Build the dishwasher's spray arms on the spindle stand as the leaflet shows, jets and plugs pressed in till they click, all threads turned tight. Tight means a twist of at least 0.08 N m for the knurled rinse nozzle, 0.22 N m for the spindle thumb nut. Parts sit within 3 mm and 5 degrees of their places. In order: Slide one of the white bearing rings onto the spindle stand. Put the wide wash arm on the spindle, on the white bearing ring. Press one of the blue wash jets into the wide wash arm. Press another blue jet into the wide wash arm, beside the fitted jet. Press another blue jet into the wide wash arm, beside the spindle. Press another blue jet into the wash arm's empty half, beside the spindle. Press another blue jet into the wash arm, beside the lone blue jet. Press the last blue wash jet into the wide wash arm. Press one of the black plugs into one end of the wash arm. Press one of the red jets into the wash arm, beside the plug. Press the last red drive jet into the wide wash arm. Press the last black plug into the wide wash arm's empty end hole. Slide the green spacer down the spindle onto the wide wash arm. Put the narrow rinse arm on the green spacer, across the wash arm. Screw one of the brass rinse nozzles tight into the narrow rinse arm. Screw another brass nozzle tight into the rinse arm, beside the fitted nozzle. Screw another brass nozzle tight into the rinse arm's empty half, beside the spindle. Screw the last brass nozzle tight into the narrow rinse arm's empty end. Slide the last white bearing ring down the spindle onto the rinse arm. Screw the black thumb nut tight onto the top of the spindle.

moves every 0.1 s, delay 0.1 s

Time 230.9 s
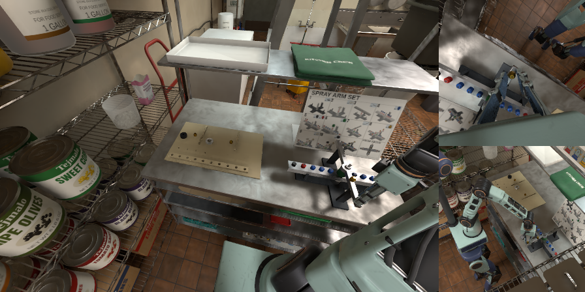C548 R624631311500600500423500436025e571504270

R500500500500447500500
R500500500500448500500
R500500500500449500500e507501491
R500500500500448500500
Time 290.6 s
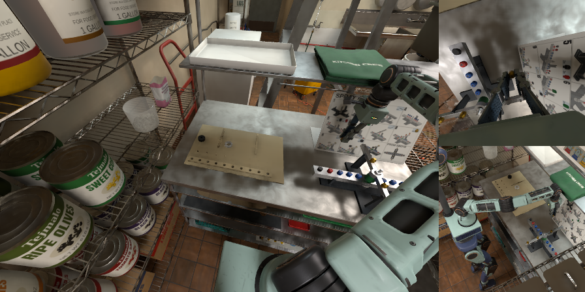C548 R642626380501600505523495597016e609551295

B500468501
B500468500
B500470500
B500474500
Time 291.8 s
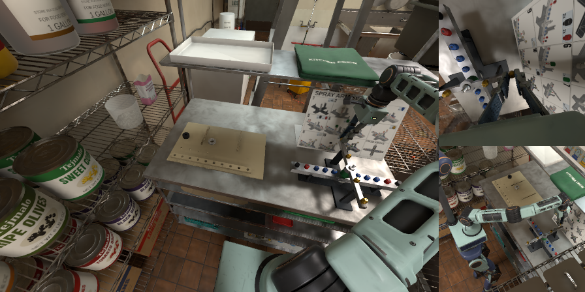C548 R642626380501600505523495597016e611551294

hold
hold
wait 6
R506501500
R511503500
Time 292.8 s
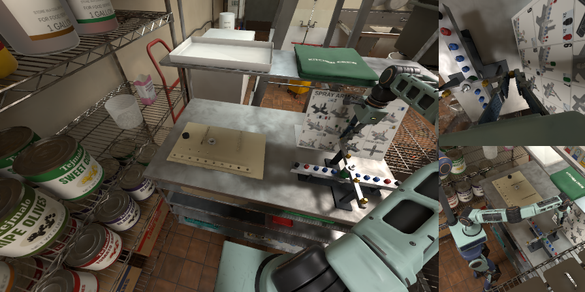C548 R641626380501600505523495597016e611552294

R509506500
R503508500
R500507500
R500506500
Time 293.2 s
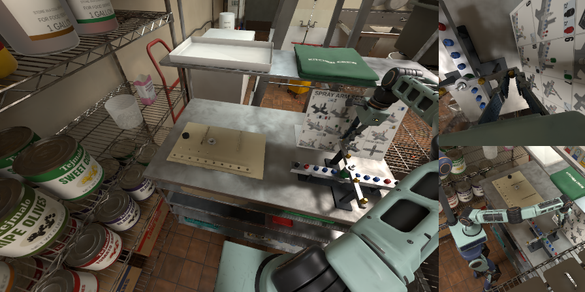C548 R645629381501600505523495597016e611554296

hold
R500502500
hold
hold
R500502500501523501500
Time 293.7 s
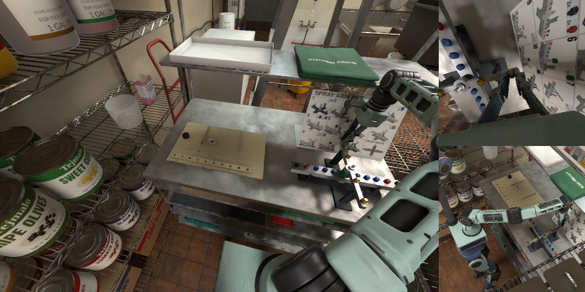C548 R645630380501600505523495597016e611554296

R500502500501545502500
R500502500501552503500e498496503
R501502501501553503500
R501501501501554503500
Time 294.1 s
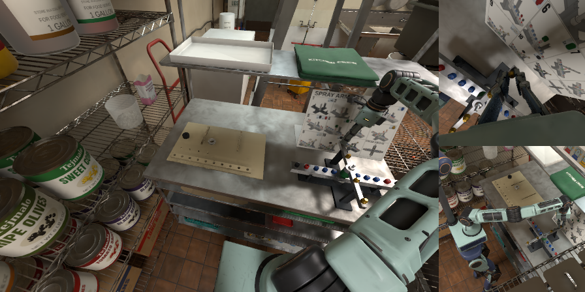C548 R645630380502600505577495564016e610552296

R500501501501554503500
R500501501501554503500e497497503
R501501500501553504500
R501501500501553504500
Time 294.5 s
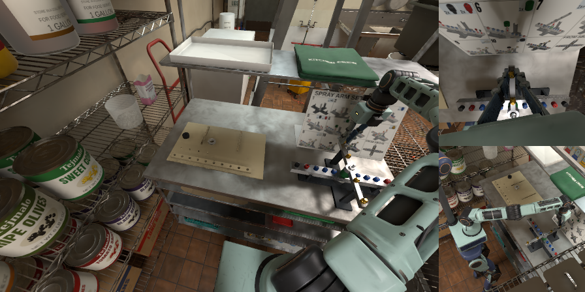C548 R645630380502600505599499488016e608549297

R501501500501553503500
R500501500501553502500
R500501500501553503500e496496503
R500501500501553503500
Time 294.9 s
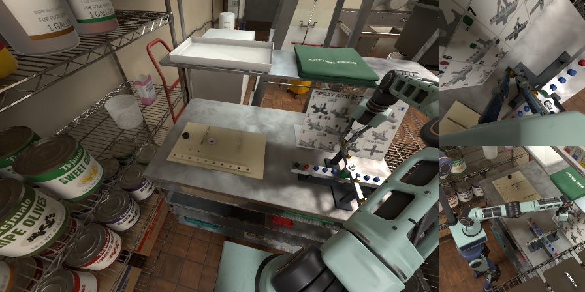C548 R645630380502600505560503420016e605547299

R500501500501553503500
R500500500501553503500
R500500500501553503500e496496502
R500500500502553503500
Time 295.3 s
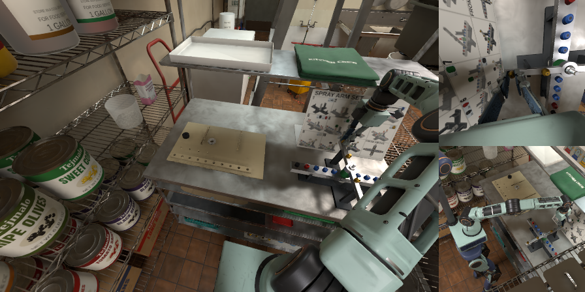C548 R645630380502600504483504402016e603545301

R500501500502553503500
R500500500501553503500
R500500500501554503500
R500500500501553502500e494496504
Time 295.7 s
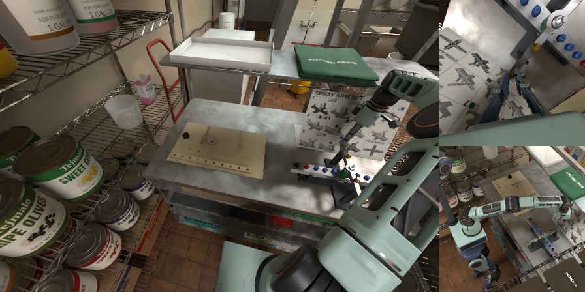C548 R645630380501600505416504445016e600543302

R500500500500549502500
R500500500500531502500
hold
hold
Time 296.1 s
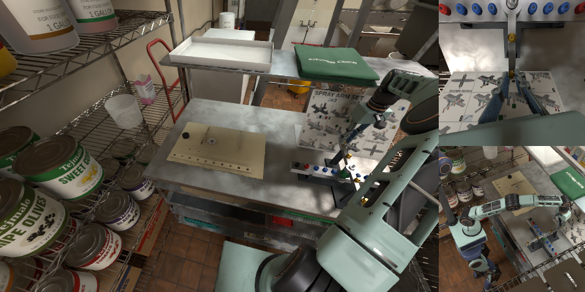C548 R645630380501600505400502499016e597541304

R500500500500500500500
hold
R500500500500500500510
R500500500500500500509
hold
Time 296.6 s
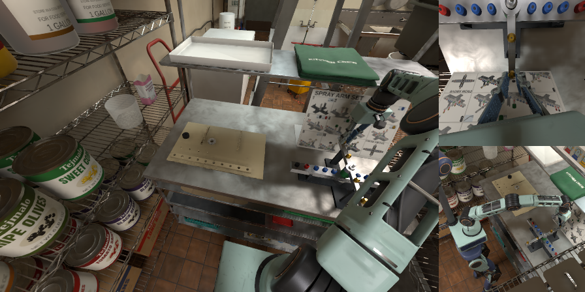C548 R645630380502600505400502499021e597541304

hold
R500500500500497500500
R500500500500478499500
R500500500499458498500
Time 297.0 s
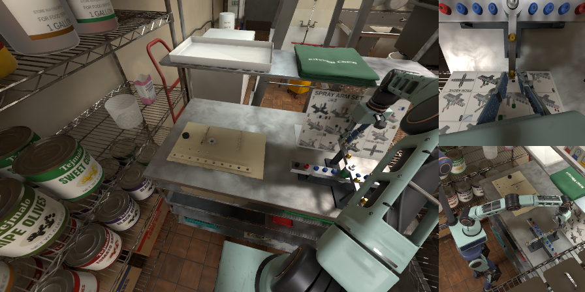C548 R645630380502600505400502493025e597541304

R500500500499449498500
R500500500499447498500e509505494
R501500500499447497500
R501500500500448497500
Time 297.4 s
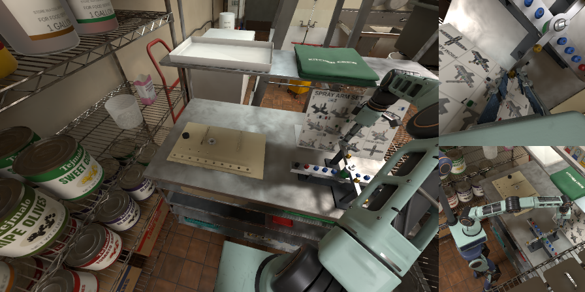C548 R645630380501600504434504425025e600543303

R500500501500447498500
R500500500499447498500e508508496
R500500500499447497500
R500501500499447497500
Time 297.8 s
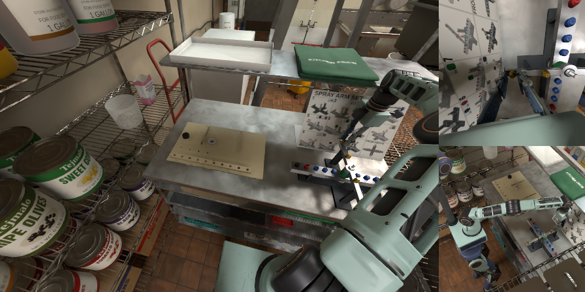C548 R645630380501600505508505400025e603545301

R499500500499447497500
R500500500499447498500e507508497
R500500500499448498500
R500500500499448498500
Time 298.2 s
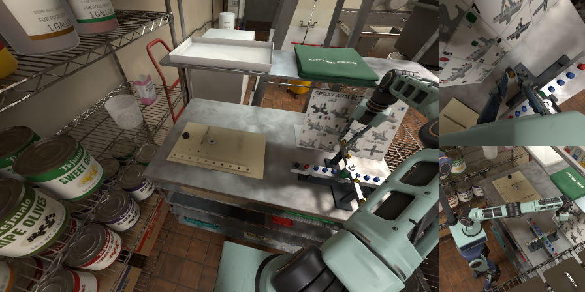C548 R645630380501600504578502437025e606548299

R499500501499447498500
R500501500499447498500e505507497
R501501500499447497500
R500499500500448497500
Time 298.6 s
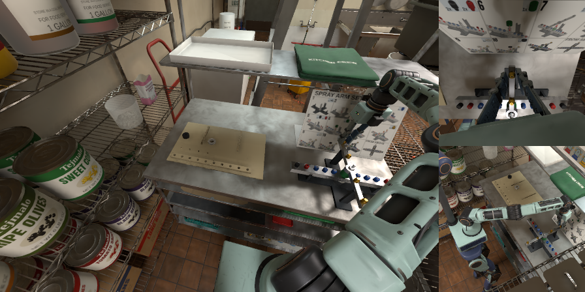C548 R645630380501600504599499512025e608551298

R499500500500446498500e506507497
R500500500499447498500
R501501500499447498500
R500500500499447498500e504507498
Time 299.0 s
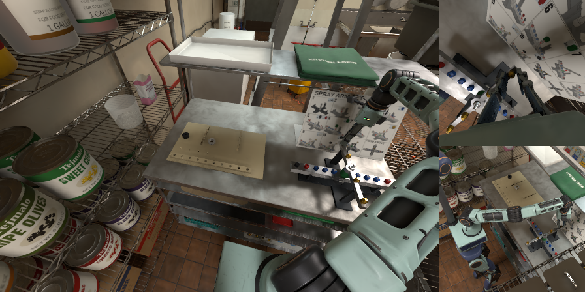C548 R645630380501600504560496580025e610553297

R500500499499447498500
R500500500500448498500
R500500501500448498500
R500500500499447498500e503508499
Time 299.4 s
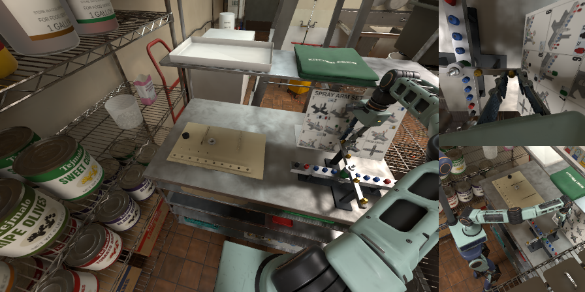C548 R645630380501600504483496599025e611556296

R500500500499447497500
R500500500500451498500
R500500500500469499500
hold
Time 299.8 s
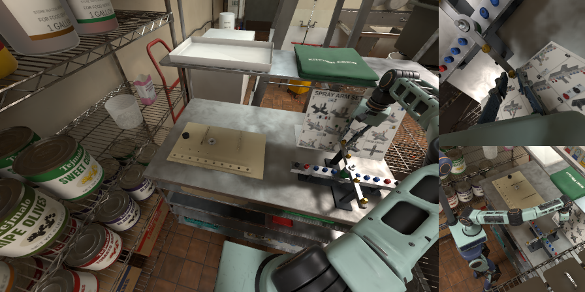C548 R645630380501600503421499562025e613558296

hold
hold
R500500500500500500475
hold
hold
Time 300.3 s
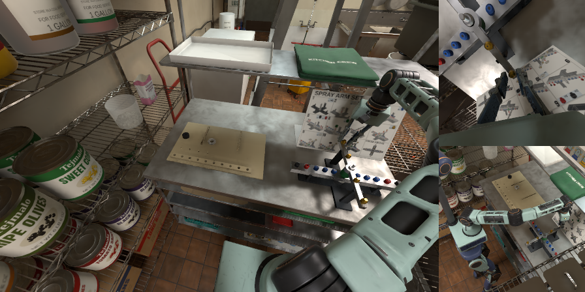C548 R645630380501600503419499558023e613558296

hold
hold
hold
R500500500500512500500
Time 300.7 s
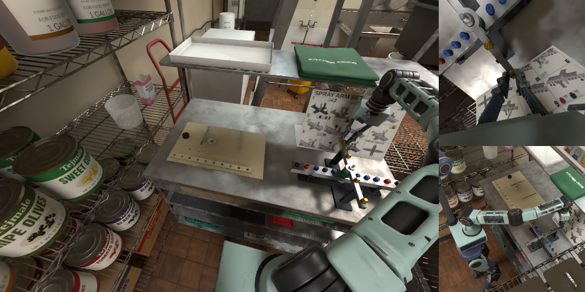C548 R645630380501600503419499558016e613558296

R500500500500534501500e499499501
R500500500500549502500
R500500500501554502500
R500500500501553502500
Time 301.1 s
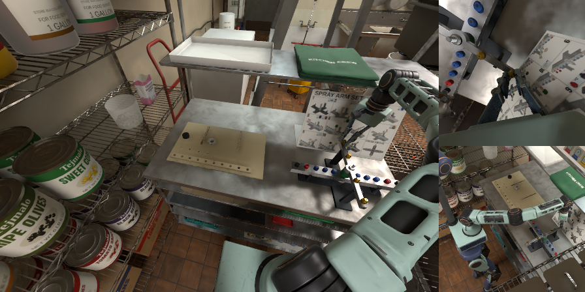C548 R645630380501600503452498588016e612557297

R500500500501553502500e498496501
R500500500501554502500
R499500500501554502500
R500500501501554502500
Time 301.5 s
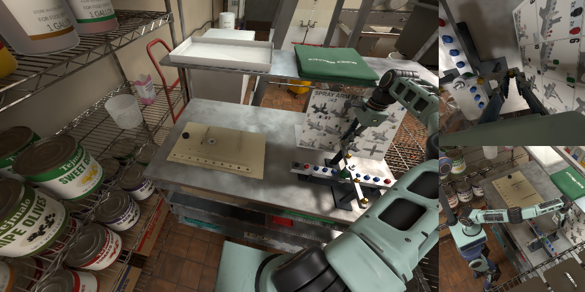C548 R645630380501600503530497595016e611554297

R500500501501554502500e498497503
R500500500501554502500
R501500500501554503500
R501500500501553503500
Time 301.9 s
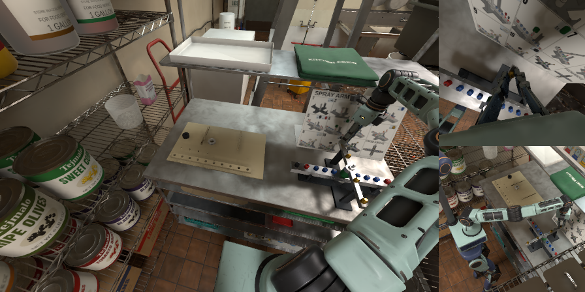C548 R645630380501600503590497543016e609552298

R500500501500554502500
R500500501500554502500e495496503
R500500501501554502500
R500500501501553502500
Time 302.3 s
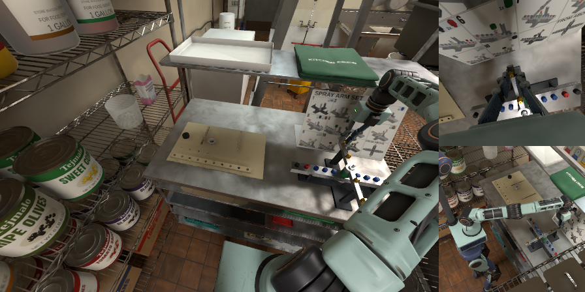C548 R645630380501600503593500463016e607550299

R500500501501553502500e496496503
R500500501501553502500
R501500500501554502500
R500501500501554502500
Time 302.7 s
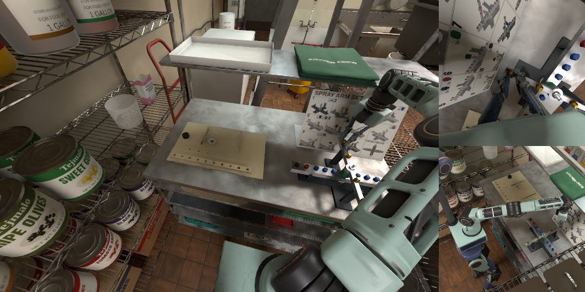C548 R645630380501600503537502407016e604547301

R500501500501554502500e496495503
R500501500501553502500
R501501500501553502500
R501500500501554502500
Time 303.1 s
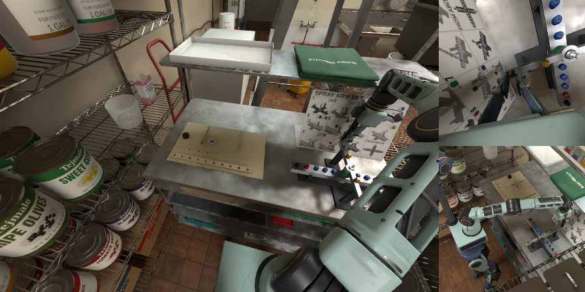C548 R645630380501600503458503409016e602545303

R501500500500553502500e495498503
R500500500500554502500
R500500500500553501500
R500500500500541501500
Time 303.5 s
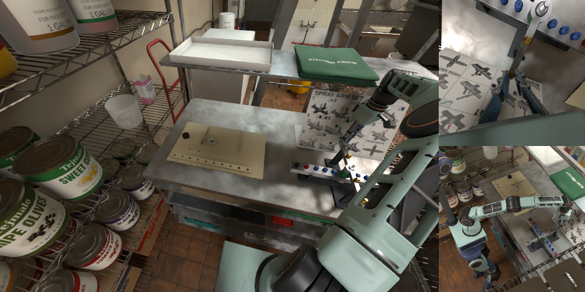C548 R645630380500600503405501469016e599544305

R500500500500520500500
R500500500500505500500
hold
hold
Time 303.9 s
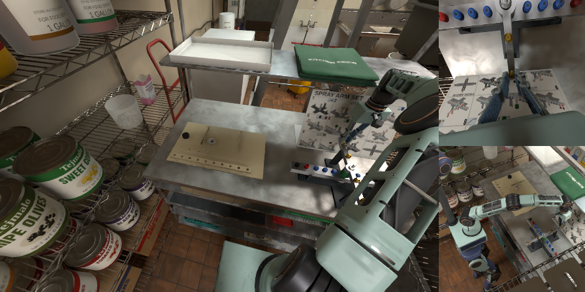C548 R645630381501600503400501507016e597543306

R500500500500500500510
R500500500500500500509
hold
hold
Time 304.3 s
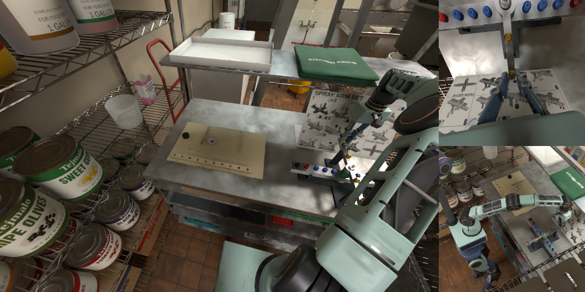C548 R645630381501600503400501507025e597543306

R500500500500487500500
R500500500500466499500
R500501499500452498500e509503493
R499501500500447498500
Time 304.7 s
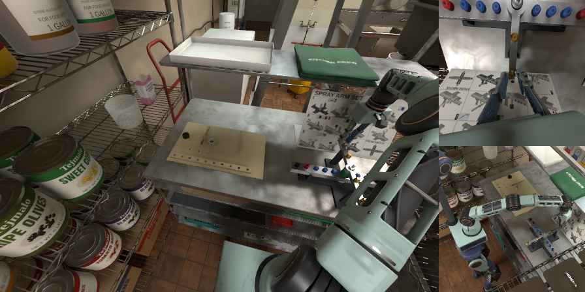C548 R645630380501600503401502483025e598543305

R500500500499447498500
R500499501499448498500
R500500500500448498500
R501500499500447499500e509505494
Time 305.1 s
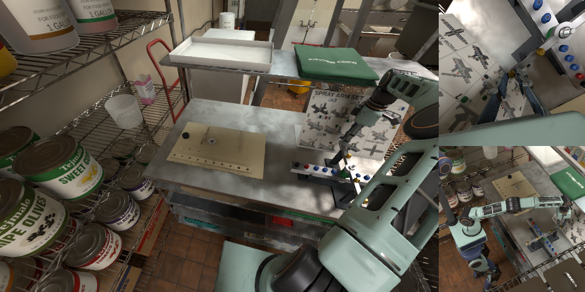C548 R645630381501600503444503417025e601545303

R500500500499447498500
R500500500499447498500
R499500501499447498500e507507496
R501500500500447498500
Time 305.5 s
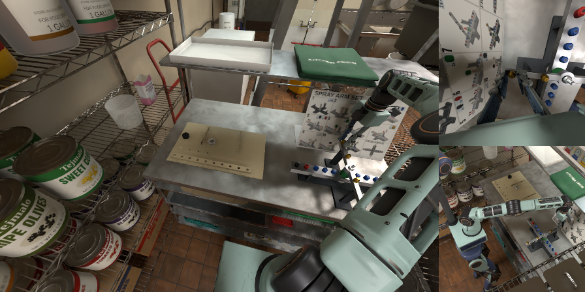C548 R645630380501600503521503402025e604547301

R501501499500448498500
R500500500499448498500
R499500500499448498500
R499500501499446498500e506508497
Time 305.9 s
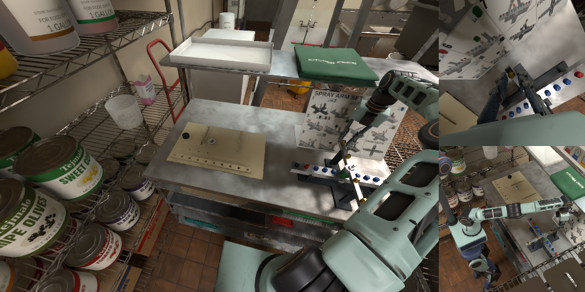C548 R645630380501600503585501447025e606549299

R500500500499447498500
R501500500499447498500
R500500500500447498500
R500500500500447498500
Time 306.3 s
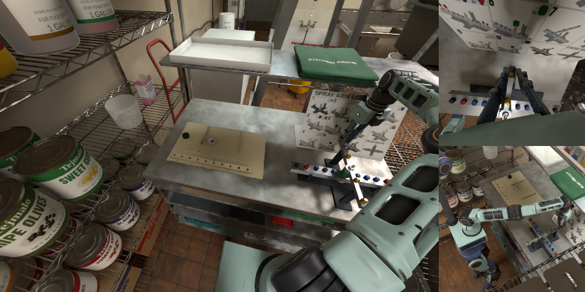C548 R645630380501600503597498526025e608552298

R500500499499447498500e505508498
R500500500499448498500
R500500500499448498500
R500500500499447498500
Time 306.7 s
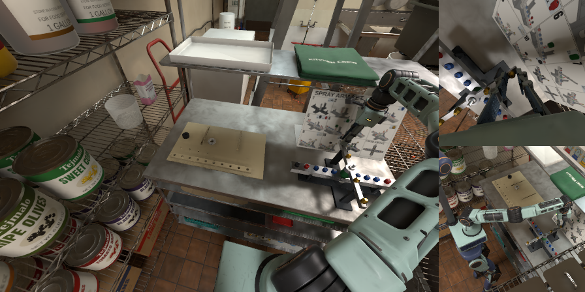C548 R645630380501600503548497588025e610554297

R500500501500447498500e505507498
R500500500500447498500
R500501499499448498500
R500500500499448498500
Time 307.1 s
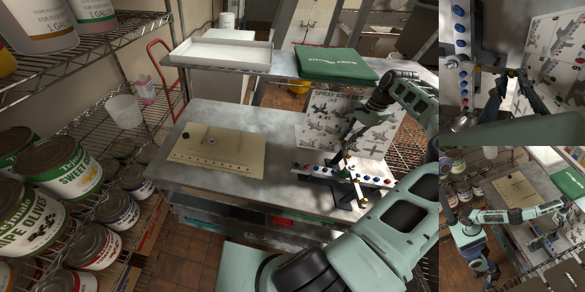C548 R645630380501600503470497595025e612557296

R500500501500459499500
R500500500500480499500
hold
hold
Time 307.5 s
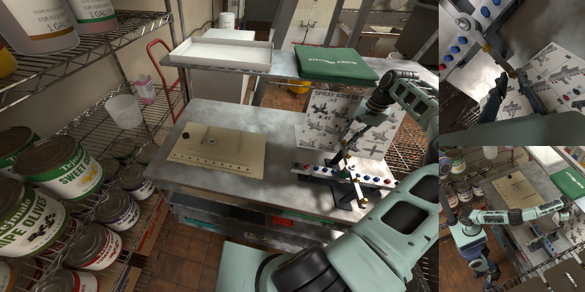C548 R645630380501600503423499564025e612558296

hold
R501500500500501501475
hold
R500500500500500500500
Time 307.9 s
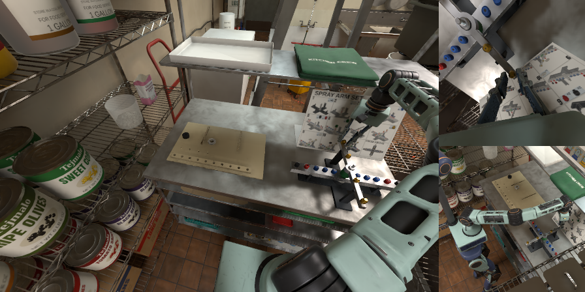C548 R645630380501600503423499564023e612558296

hold
hold
R500500500
R500500500500512500500e501502499
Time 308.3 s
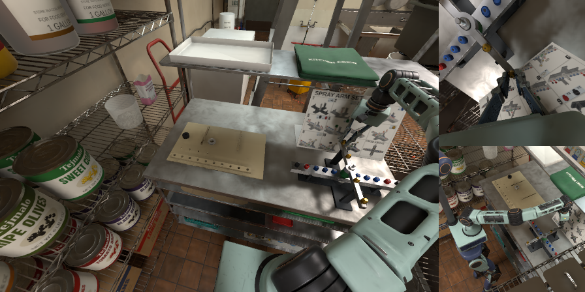C548 R645630380501600503423499564016e612558296

R500500500500533501500
R500500500501548502500
R500500500501552502500
R500501500501553502500e498496501
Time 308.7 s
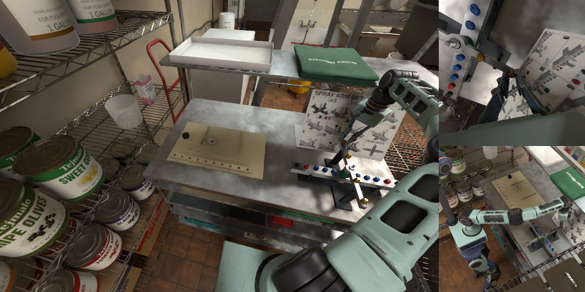C548 R645630380501600503457498590016e612557296

R500501500501553502500
R500500500501553502500
R500500500501553502500e498495502
R500500501501553502500
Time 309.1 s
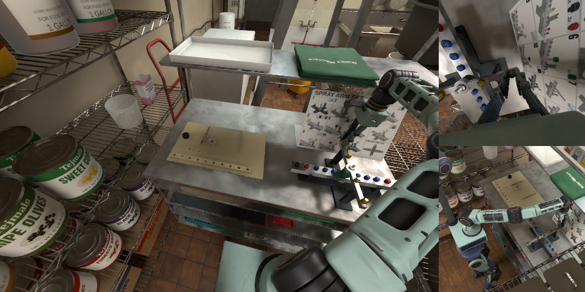C548 R645630380501600503535497593016e611554297

R500500501501553502500
R500500500501553502500
R500500500501552502500e498496502
R500500501500553502500
